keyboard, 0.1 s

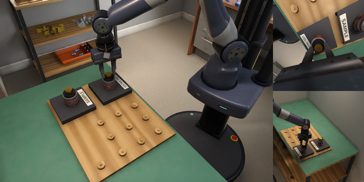R -116 548 706, 0 100 0, -89 0 -46, 38. Base. Camera 656, 0 68 74, 100 -1 0

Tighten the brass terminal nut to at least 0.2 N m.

-
